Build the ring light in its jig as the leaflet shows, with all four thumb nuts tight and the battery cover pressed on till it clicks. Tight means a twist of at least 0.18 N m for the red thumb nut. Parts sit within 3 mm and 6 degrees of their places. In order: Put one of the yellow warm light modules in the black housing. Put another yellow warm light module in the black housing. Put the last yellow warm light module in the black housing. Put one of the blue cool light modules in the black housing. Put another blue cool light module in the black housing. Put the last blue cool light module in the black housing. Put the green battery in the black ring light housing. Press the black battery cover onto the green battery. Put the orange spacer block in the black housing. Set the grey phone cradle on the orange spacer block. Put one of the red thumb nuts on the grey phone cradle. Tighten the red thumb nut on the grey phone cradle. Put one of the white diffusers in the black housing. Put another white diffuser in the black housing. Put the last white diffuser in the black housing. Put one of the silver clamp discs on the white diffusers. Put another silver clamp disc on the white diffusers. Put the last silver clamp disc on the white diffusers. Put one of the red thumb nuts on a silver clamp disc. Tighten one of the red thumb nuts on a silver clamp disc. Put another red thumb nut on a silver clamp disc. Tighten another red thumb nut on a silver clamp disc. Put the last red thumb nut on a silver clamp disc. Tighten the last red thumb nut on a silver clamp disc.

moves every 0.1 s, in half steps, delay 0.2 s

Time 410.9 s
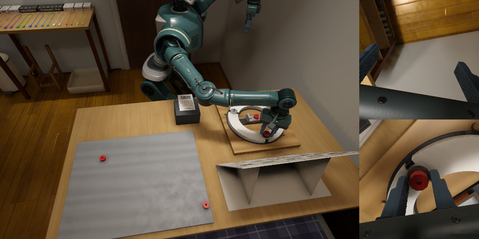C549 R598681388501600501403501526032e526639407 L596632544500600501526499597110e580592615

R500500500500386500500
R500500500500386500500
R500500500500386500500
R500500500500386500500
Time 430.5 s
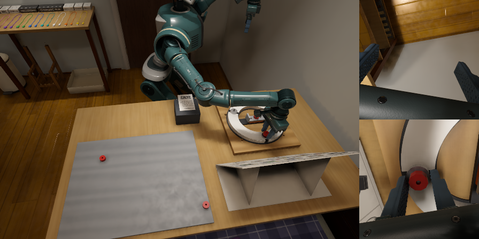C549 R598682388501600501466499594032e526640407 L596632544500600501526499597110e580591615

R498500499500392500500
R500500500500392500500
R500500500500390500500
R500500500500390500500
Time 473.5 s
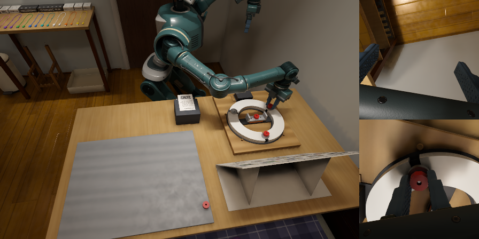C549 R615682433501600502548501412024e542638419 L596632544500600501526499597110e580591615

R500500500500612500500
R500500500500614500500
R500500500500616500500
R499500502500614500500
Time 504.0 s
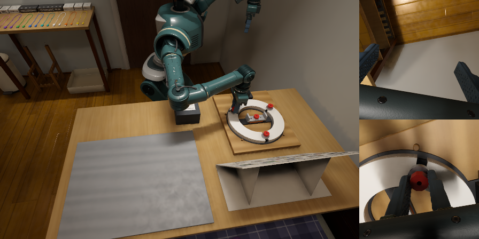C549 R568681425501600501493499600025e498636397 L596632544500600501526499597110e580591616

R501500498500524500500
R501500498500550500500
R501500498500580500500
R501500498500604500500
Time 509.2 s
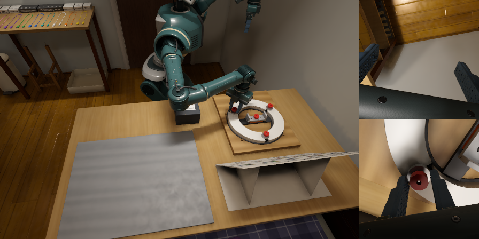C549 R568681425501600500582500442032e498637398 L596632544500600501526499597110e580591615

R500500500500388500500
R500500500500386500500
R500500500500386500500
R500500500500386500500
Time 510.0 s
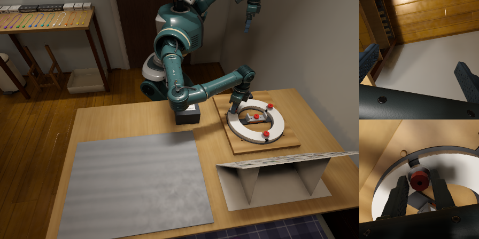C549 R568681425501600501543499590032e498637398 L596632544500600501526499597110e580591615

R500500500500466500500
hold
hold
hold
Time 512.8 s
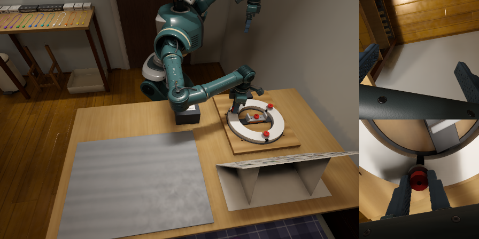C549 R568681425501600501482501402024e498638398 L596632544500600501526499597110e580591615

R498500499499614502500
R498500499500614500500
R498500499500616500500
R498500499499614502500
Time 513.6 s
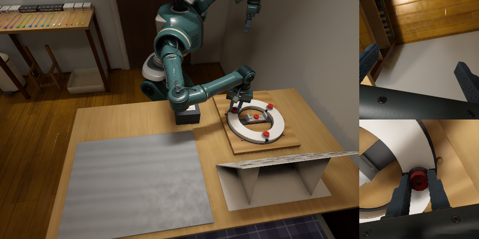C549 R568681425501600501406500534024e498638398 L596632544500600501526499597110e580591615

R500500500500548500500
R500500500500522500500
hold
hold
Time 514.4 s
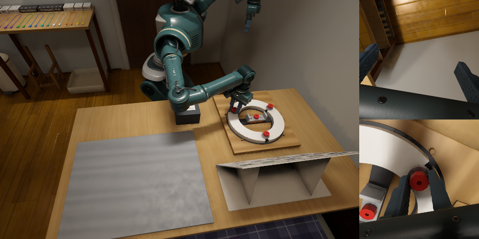C549 R568681425501600501426500567031e499638398 L596632544500600501526499597110e580591615

R500500500500388500500
R500500500500388500500
R500500500502386501500
R500500500502386501500
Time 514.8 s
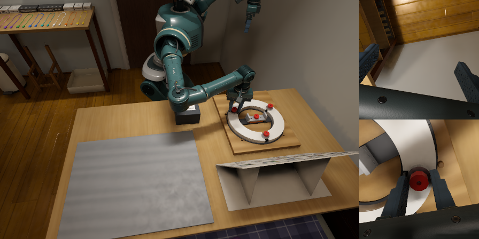C549 R568681425501600501400501497032e498638398 L596632544500600501526499597110e580591615

R500500500500386500500e498494499
R500500500500388500500
R500500500500386500500
R500500500500386500500
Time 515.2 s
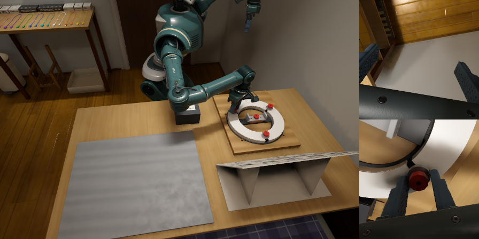C549 R568681425501600501438501421032e498638398 L596632544500600501526499597110e580591615

R500500500500386500500
R500500500500386500500
R500500500500386500500
R500500500500386500500
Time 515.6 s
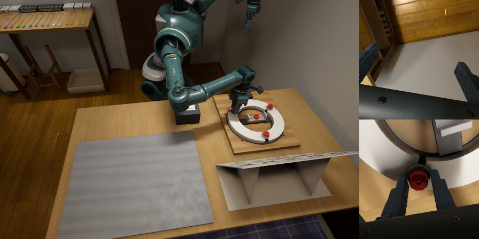C549 R568681425501600501520500402032e498638398 L596632544500600501526499597110e580591615

R500500500502386501500e503492499
R500500500502386501500
R501498498500388500500
R500500500500386500500
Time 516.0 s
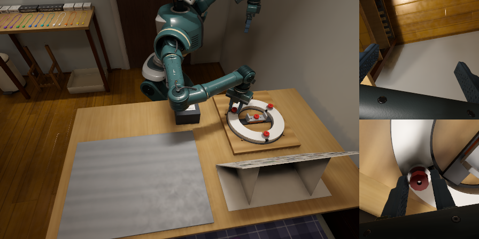C549 R568681425500600501588500452032e498637398 L596632544500600501526499597110e580592615

R500500500500386500500
R500500500500386500500
R500500500500386500500
R500500500499386502500
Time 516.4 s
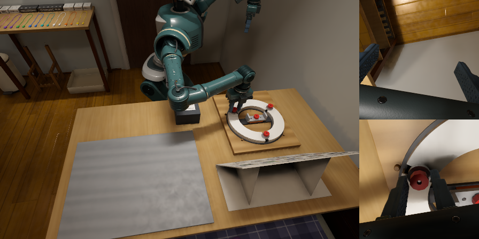C549 R568681425501600501593499536032e498637397 L596632544500600501526499597110e580592615

R500500500499388502500
R500500500502390501500
R500500500502408501500e498492499
R500500500500436500500
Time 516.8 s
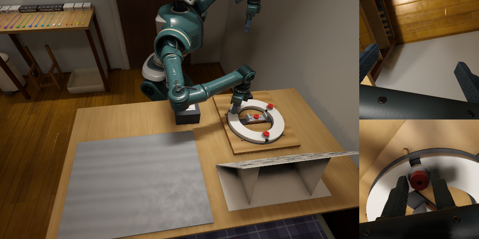C549 R568681425501600500533499595032e498637398 L596632544500600501526499597110e580592615

R500500500500466500500
hold
hold
hold
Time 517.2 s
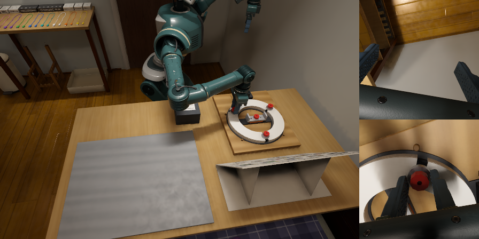C549 R568681425500600501492499600032e498636397 L596632544500600501526499597110e580592615

R500500500500500500468
hold
hold
hold
R501500498498514499500
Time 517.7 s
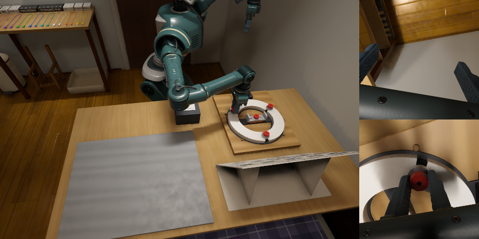C549 R568681425500600501492499600025e498636397 L596632544500600501526499597110e580592615

R501500498498536499500
R501500498498564499500
R501500498498594499500
R501500498498610499500
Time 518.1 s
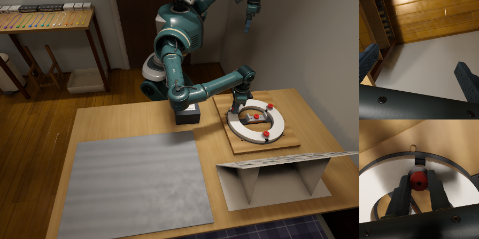C549 R568681425500600501511499599025e498636397 L596632544500600501526499597110e580592615

R501500498498612499500
R499500497498614499500
R499500497497614501500
R499500497497616501500
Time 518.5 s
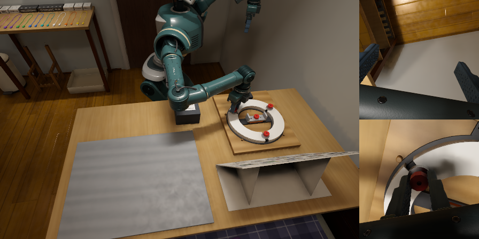C549 R568681425501600501580499560025e498637398 L596632544500600501526499597110e580592615

R499500497497616501500
R499500497497616501500e498496499
R499500497497614501500
R499500497497614501500
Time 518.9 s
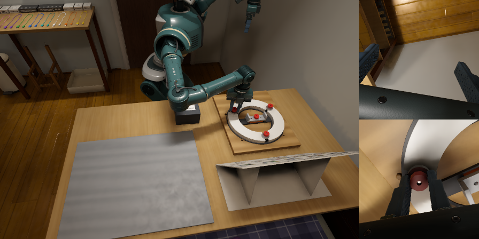C549 R568681425501600501597499476025e498637398 L596632544500600501526499597110e580592615

R499500497499614502500
R499500497499614502500
R498500499499614502500
R498500499499614502500
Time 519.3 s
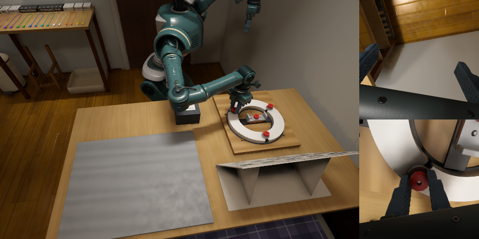C549 R568681425501600501545501410025e498637398 L596632544500600501526499597110e580591615

R498500499499614502500
R498500499499614502500e503494499
R498500499499614502500
R498500499499614502500
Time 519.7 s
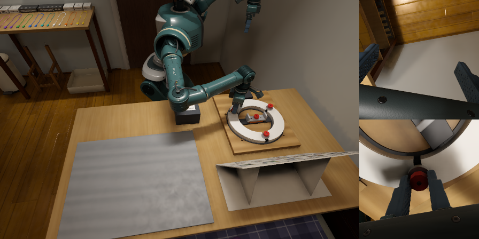C549 R568681425501600501460501408025e498638398 L596632544500600501526499597110e580591615

R498500499499614502500
R498500499499614502500
R498500499499614502500
R500500500499612502500
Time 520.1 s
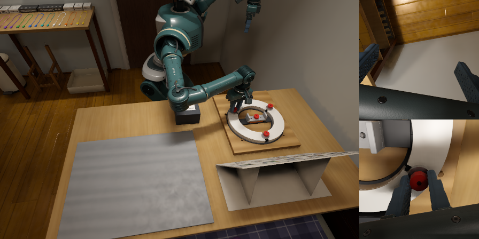C549 R568681425501600501404501472025e498638398 L596632544500600501526499597110e580592615

R500500500499614502500
R500500500499602502500
R500500500499578502500
R500500500500548500500
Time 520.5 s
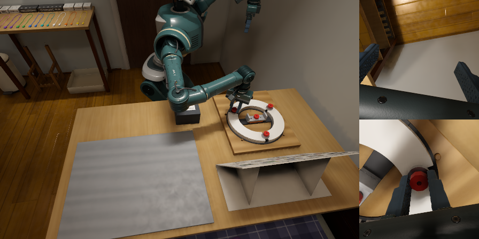C549 R568682425501600501416500554025e498638398 L596632544500600501526499597110e580592615

R500500500500520500500
hold
hold
R500500500500478500510
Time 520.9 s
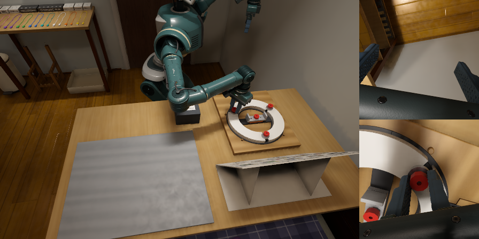C549 R568682425501600501436500576025e498639398 L596632544500600501526499597110e580592615

R500500500500450500507
R500500500500422500500
R500500500500402500500e498492499
R500500500500392500500
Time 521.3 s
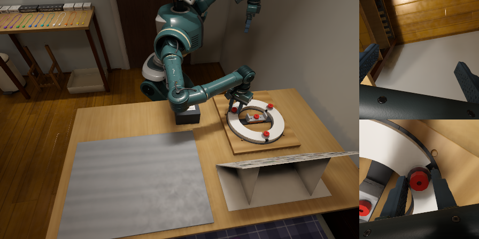C549 R568682425501600501418500557032e498639398 L596632544500600501526499597110e580592615

R500500500500390500500
R500500500499390502500
R500500500499390502500
R500500500500390500500
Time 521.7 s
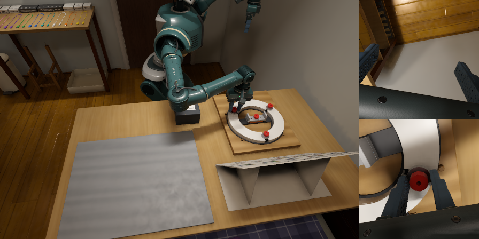C549 R568682425501600501402501480032e498638398 L596632544500600501526499597110e580591615

R500500500502392501500
R500500500502390501500
R500500500500390500500
R500500500500390500500
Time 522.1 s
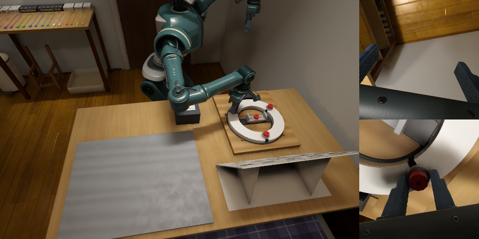C549 R568682425500600501450501414032e499638398 L596632544500600501526499597110e580591615

R500500500500392500500
R500500500502390501500e497492498
R500500500502392501500
R500498500500392500500
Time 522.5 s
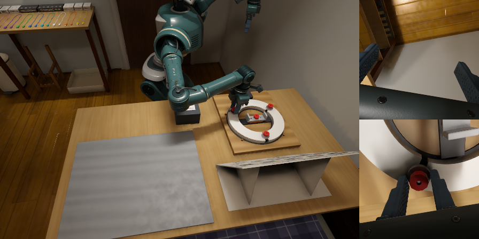C549 R568682425501600500531500405032e498638398 L596632544500600501526499597110e580591615

R500500500500390500500
R500500500500392500500
R500500500502392501500
R500500500502390501500
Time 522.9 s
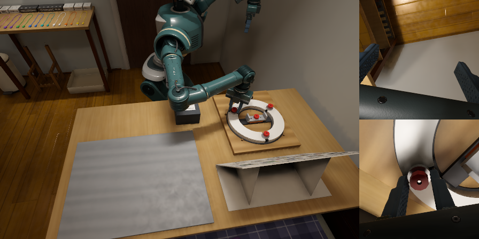C549 R568681425501600501591500459032e498637398 L596632544500600501526499597110e580591615

R500500500500388500500
R500500500500392500500
R500500500500396500500
R500500500500414500500
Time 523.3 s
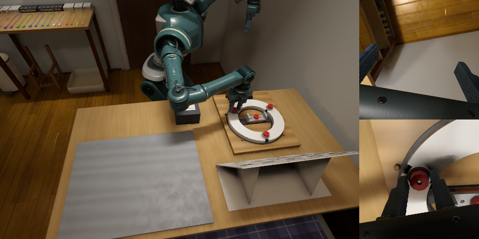C549 R568681425501600501591499541032e498637398 L596632544500600501526499597110e580591615

R500500500500438500500
R500500500499466502500
hold
hold
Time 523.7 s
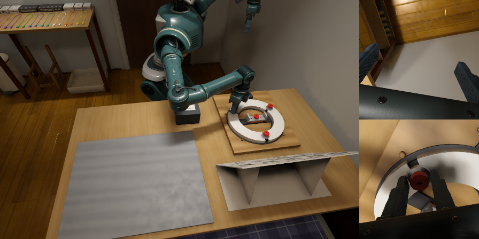C549 R568681425501600501554499584032e498637398 L596632544500600501526499597110e580591615

hold
R500500500500500500468
hold
hold
hold
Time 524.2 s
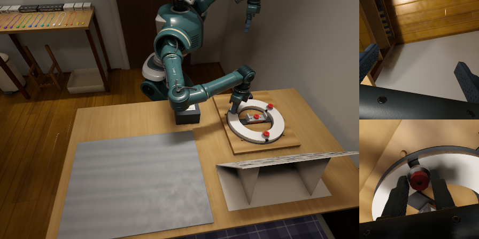C549 R568681425500600500553500585027e499637398 L596632544500600501526499597110e580591615

hold
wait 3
R499500497500512500500e498492499
R499500497500532500500
R499500497500558500500
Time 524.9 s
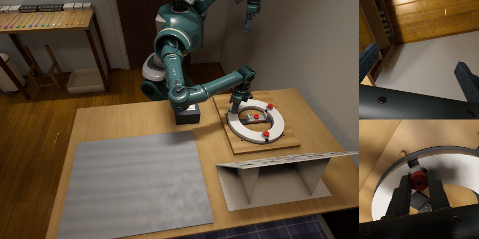C549 R568681425500600501554499584024e499637398 L596632544500600501526499597110e580591615

R501500498500584500500
R501500498498598499500
R499500497498600499500
R499500497498604499500
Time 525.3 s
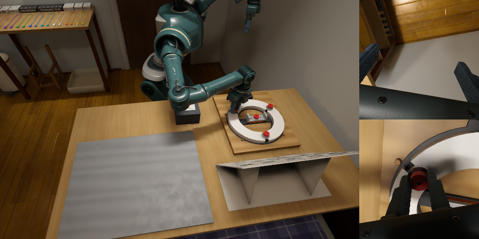C549 R568681425500600501587500548024e499637398 L596632544500600501526499597110e580591615

R499500497498604499500
R499500497498602499500
R499500497498602499500
R499500497498602499500
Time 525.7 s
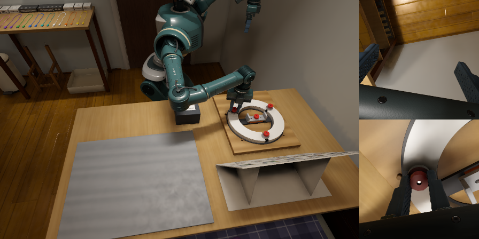C549 R568682425500600501596500474024e499637398 L596632544500600501526499597110e580591615

R499500497498600499500e500496500
R499500497498604499500
R498500499497602501500
R498500499497600501500
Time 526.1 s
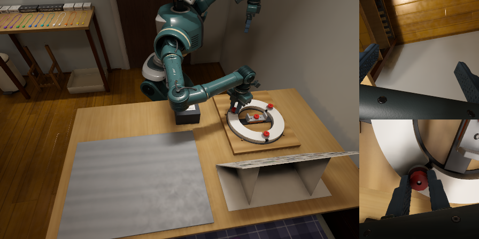C549 R568682425500600502550501414024e498637398 L596632544500600501526499597110e580591615

R498500499497602501500
R498500499497602501500
R498500499497602501500
R498500499497602501500e504494500
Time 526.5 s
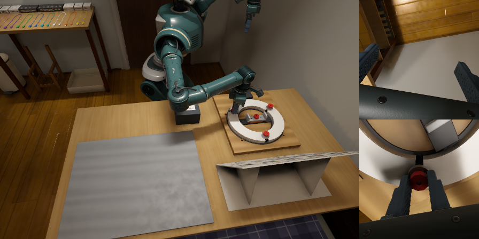C549 R568682425501600502476502403024e498638398 L596632544500600501526499597110e580591615

R498500499497602501500
R498500499499586502500
R498500499499560502500
R500500500500492500500
